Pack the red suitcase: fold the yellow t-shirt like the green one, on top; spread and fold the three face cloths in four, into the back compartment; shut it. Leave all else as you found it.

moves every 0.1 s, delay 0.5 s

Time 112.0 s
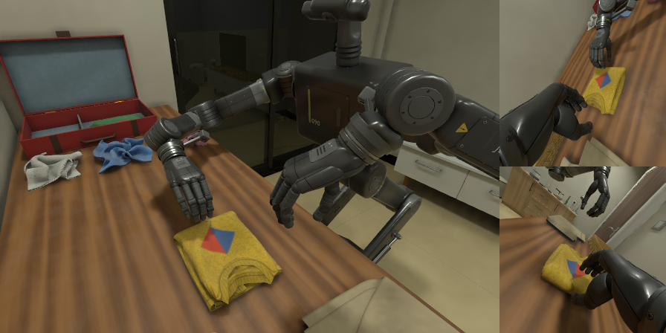C530 R472604375524590463549456424050t515515625i521579625m504579625r487580622l473582609e461584484 L522572336500600500599500487030t515476624i521431625m504431625r488430622l472428609e616554319

hold
hold
R500501501t500505500i500495500m500495500r500495500l500495500
R501502501
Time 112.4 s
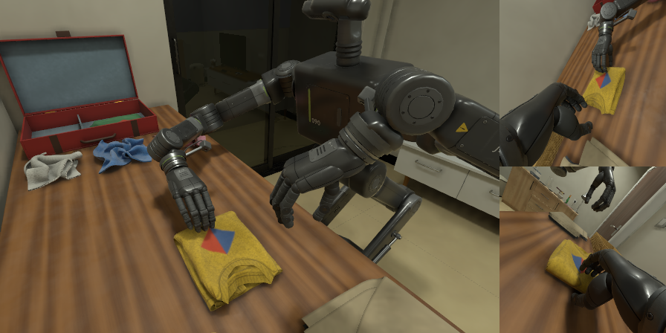C530 R473610374524590463549456424050t515514625i521579625m504579625r487580622l473582609e462586483 L522572336500600500599500487030t515476624i521431625m504431625r488430622l472428609e616554319

R501502500i500495500m500495500r500494500l500495500
R501502500500500500500t500504500i500495500m500495500r500494500l500495500
R501502500t500504500i500494500m500495500r500494500l500495500
R501502500t500504500i500495500m500495500r500494500l500495500
R501502500t500504500i500494500m500495500r500494500l500495500
R501503500t500504500i500494500m500495500r500494500l500495500
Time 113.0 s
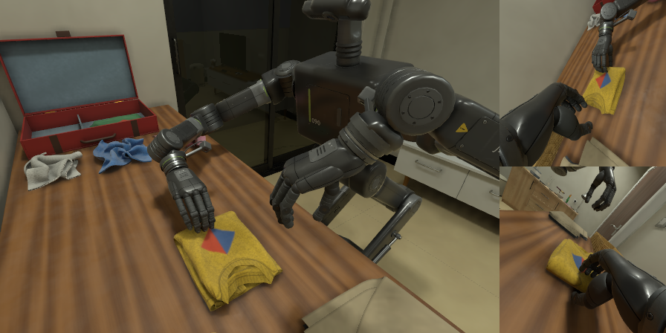C530 R472610374523590463549457424046t515516625i521577626m504577625r487578622l472579609e462587483 L522572336500600500599500487030t515476624i521431625m504431625r488430622l472428609e616554319

Rt499503500i500494500m500495500r500494500l500495500
R501503501t499503500i500494500m500495500r500494500l500495500
R501503501t500503500i500494500m500495500r500494500l500495500
R501503500i500493500m500495500r500494499l500495500
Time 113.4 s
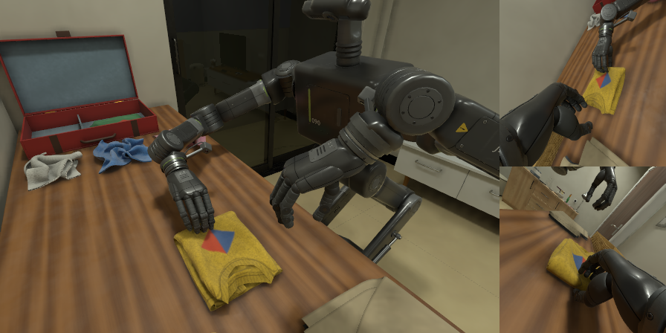C530 R473611373523590464549457424032t515523624i521569626m504570625r488570622l472572609e462587483 L522572336500600500599500487030t515476624i521431625m504431625r488430622l472428609e616554319

R501503500t500503501i500493500m500495500r500494499l500495500
R501504500i500493500m500495500r500494500l500495500
Rt500503501i500492499m500494500r500495500l500495500
Rt500504500i500491498m500494499r500495500l500495500
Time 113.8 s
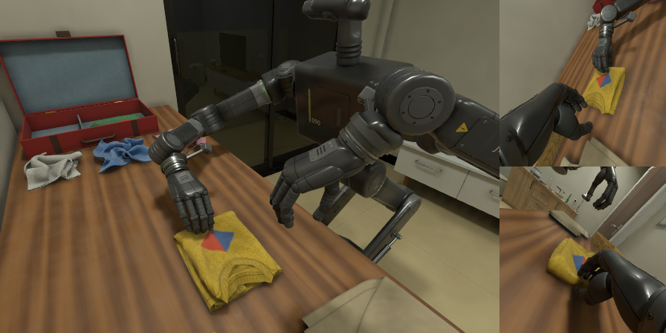C530 R473611373523590463549457424021t515528624i521563626m504565625r488562622l472566609e463587482 L522572336500600500599500487030t515476624i521431625m504431625r488430622l472428609e616554319

Rt500501500i500490498m500493500r500494499l500495500
Ri499496498m500493499r500494500l501495500
Rm500493499l501495500
R501505501i499497499m500492499l501495500
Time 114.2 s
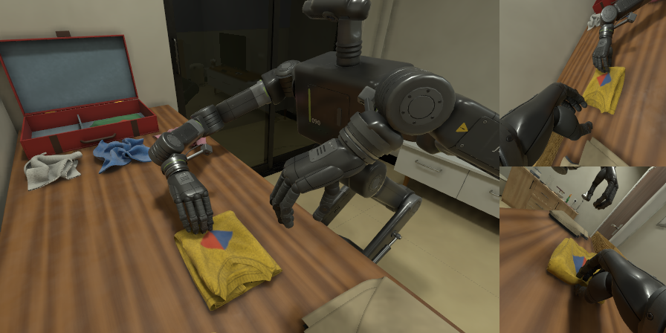C530 R473612373523590463549456424011t515532624i521558627m504559626r487556622l472560609e463588482 L522572336500600500599500487030t515476624i521431625m504431625r488430622l472428609e616554319

Rt500508498i499493498m501496498l500496500
Rt501515496i499489497m501495497
Rt501521493i499486495m501493495
hold
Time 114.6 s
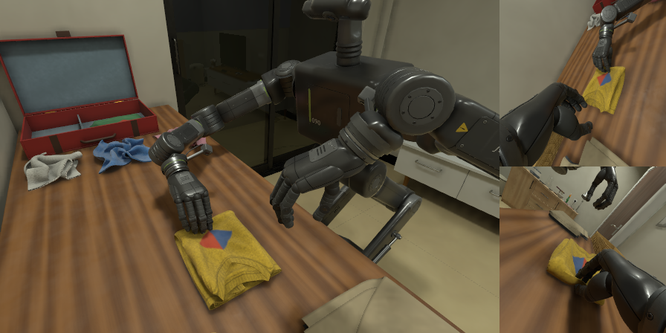C530 R473612373523590463549456424007t516532625i522554627m504555627r487550622l472554609e463588482 L522572336500600500599500487030t515476624i521431625m504431625r488430622l472428609e616554319

hold
R501499501
R501494502
R501486501
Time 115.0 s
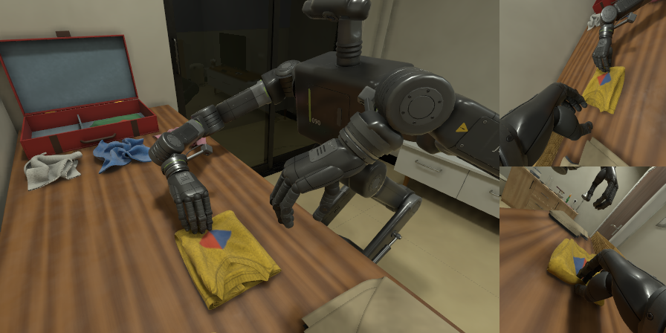C530 R473612373523590463549456424005t516533625i521554626m504553627r487548622l472549609e463588482 L522572336500600500599500487030t515476624i521431625m504431625r488430622l472428609e616554319

R500480501
R500476500
R501476501
R502476499501500501500
R502477498502500501500e494484494
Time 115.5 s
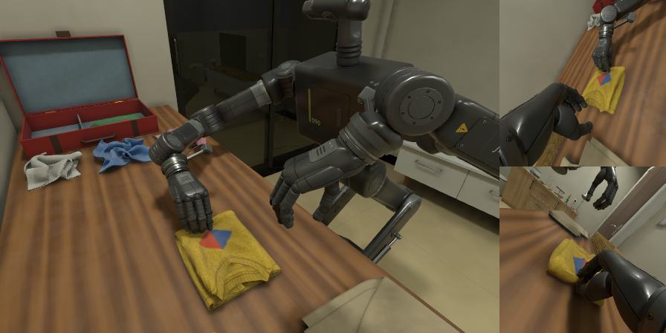C530 R473611372524590463549456424004t516534625i522553627m503553626r487548622l472549609e463587482 L522572336500600500599500487030t515476624i521431625m504431625r488430622l472428609e616554319

R503477496502500501500e495483493
R504478496e496485492
R505478495501500501500
R505480495501500501500
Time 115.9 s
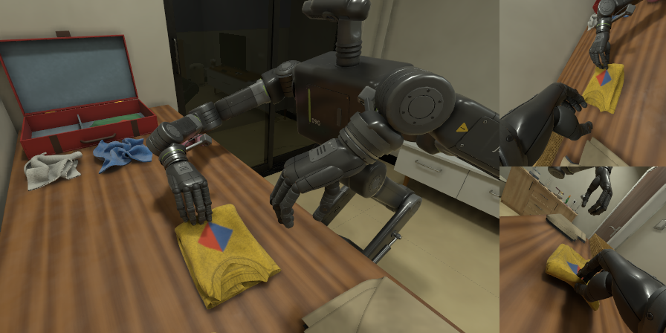C530 R474603372523590463549457424004t516534625i522553626m503553626r487548622l472549609e461584481 L522571336500600500599500487030t515476624i521431625m504431625r488430622l472428609e616554319

R504482496501500501500
R503488497
R501493499
R501497500500500500500
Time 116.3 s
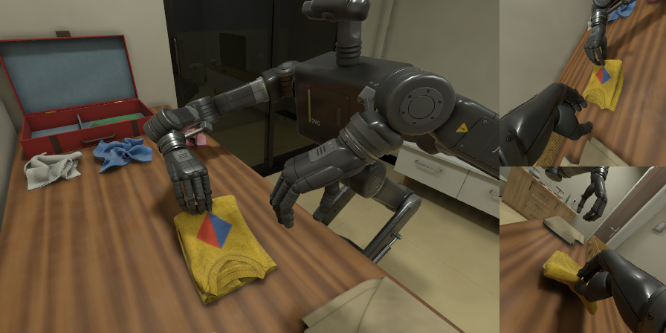C530 R474596371522591466549459423004t516534625i522553626m503553626r487548622l472549609e459578479 L522572336500600500599500487030t515476624i521431625m504431625r488430622l472428609e616554319

hold
hold
hold
hold
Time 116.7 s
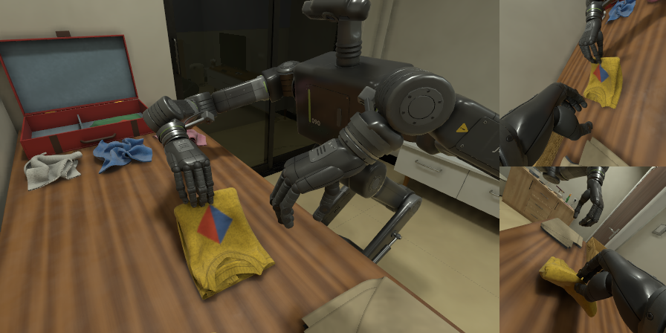C530 R476588369521592467550461423004t516534625i522553626m503553626r487548622l472549609e459574476 L522572336500600500599500487030t515476624i521431625m504431625r488430622l472428609e616554319

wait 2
R502492498501500501500
R505484493
R509475489502500501500
R510470487502500501500
R509465488503500502500
R507463490502500502500e501469481 L500499502
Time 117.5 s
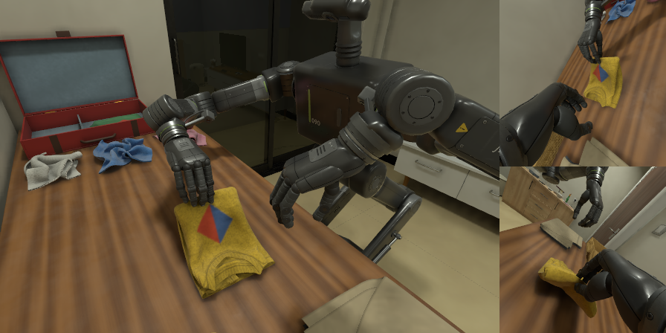C530 R476588368521592467550461422004t516534625i522553626m503553626r487548622l472549609e459573476 L522572336500600500599500487030t515476624i521431625m504431625r488430622l472428609e616554319

R505462494502501502500e501470486
R503461498502502502500
R501460501502504502500
R499461503502505501500
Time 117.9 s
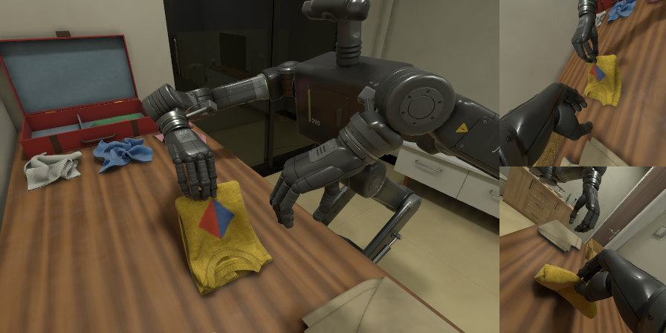C530 R479580364520593470550464422004t516534625i522553626m503552626r487548622l472549609e459568470 L522572336500600500599500487030t515476624i521431625m504431625r488430622l472428609e616554319

R498461504502505501500
R497463505502506501500
R496468507502509501500e501474504
R494475509502512501500
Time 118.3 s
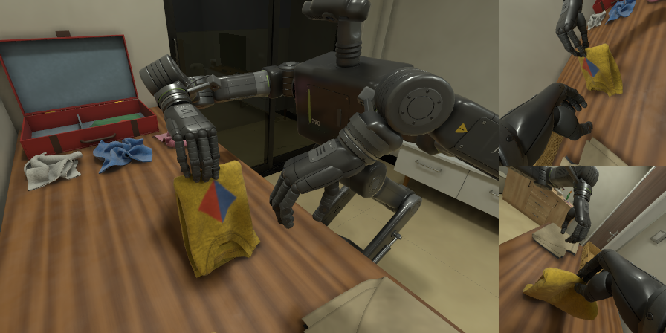C530 R481566361517595473550468420004t516534625i522553626m503552626r487548622l472549609e459556464 L522572336500600500599500487030t515476624i521431625m504431625r488430622l472428609e615554318

R491482512501513501500
R490486513500514500500
R487488515500514500500
R486489517501514500500
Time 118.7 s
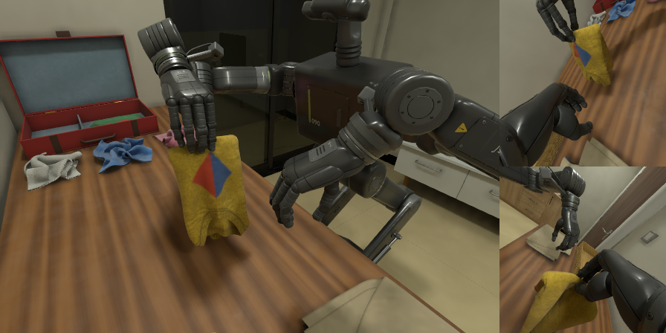C530 R480551362514596474545471416004t516534625i522553626m503552626r487548622l472549609e460546463 L522572336500600500599500487030t515476624i521431625m504431625r488430622l472428609e615554319

R484490519501514500500
R482491521501515500500
R481491522500515500500e498489524
R480492523501514500500
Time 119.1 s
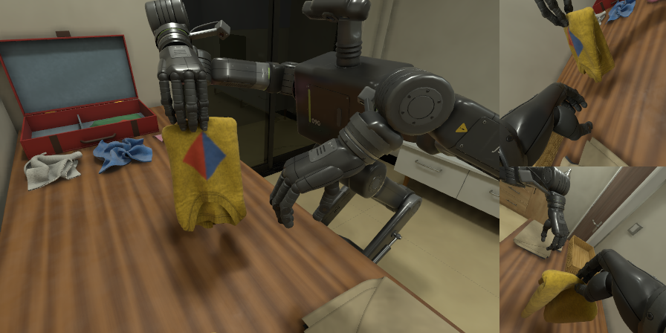C530 R476543365509596474530473409004t515534625i522553626m503552626r487548622l472549609e459539468 L522572336500600500599500487030t515476624i521431625m504431625r488430622l472428609e616554319

R479493523501514500500
R478495523501514500500
R478496522501515500500
R478495523500515501500
